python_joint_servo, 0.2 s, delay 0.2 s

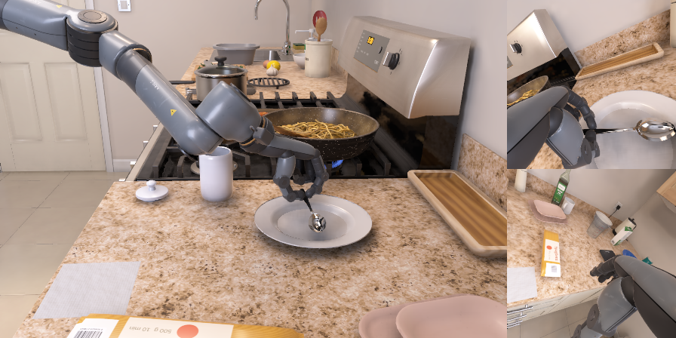R joints 83 47 -62 87 -118 79 -123, 627 -23 1154, 0 0 -100, 100 0 0, 96, tips 17 -13 122, 29 106 123, 6 107 125, -18 107 121. L joints 62 47 -80 42 43 -60 110, 743 520 950, 22 9 -97, -22 -96 -14, 0, tips 17 -35 108, 24 -51 109, 6 -44 69, -13 -42 61. Torso joints 738. Camera 1201 -97 1302, -64 67 -36, 72 69 0
right.servo_j([1.457, 0.821, -1.084, 1.510, -2.064, 1.381, -2.150])
right.gripper.move(0.096)
right.move_thumb(0.017, -0.013, 0.122)
right.move_index(0.029, 0.106, 0.123)
right.move_middle(0.006, 0.107, 0.125)
right.move_ring(-0.018, 0.107, 0.121)
left.servo_j([1.075, 0.821, -1.389, 0.733, 0.748, -1.047, 1.920])
left.gripper.move(0.000)
left.move_thumb(0.017, -0.035, 0.108)
left.move_index(0.024, -0.051, 0.109)
left.move_middle(0.006, -0.044, 0.069)
left.move_ring(-0.013, -0.042, 0.061)
torso.move(0.738)

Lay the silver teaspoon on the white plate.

right.servo_j([1.457, 0.820, -1.085, 1.511, -2.065, 1.381, -2.148])
left.servo_j([1.060, 0.770, -1.401, 0.655, 0.749, -1.005, 1.920])
left.move_thumb(0.019, -0.041, 0.105)
left.move_index(0.024, -0.048, 0.107)
